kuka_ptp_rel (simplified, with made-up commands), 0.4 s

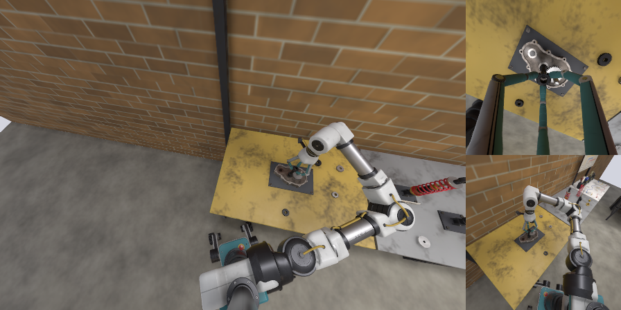R joints 92 90 -62 112 -83 107 -41, 408 -432 140, 0 0 -100, -44 -90 0, 25, tips 0 -18 199, 16 11 199, -17 9 199. Torso joints 207. Base. Camera 202 -27 926, 43 -11 -90, -27 -96 -1

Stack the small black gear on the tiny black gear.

PTP_REL {A1 -2.61, A2 1.43, A3 -1.96, A4 1.39, A5 -1.22, A6 -4.48, A7 -0.37}
GRIP(10.5)
SET_index({index_x 1.3, index_y -0.8, index_z 0.0})
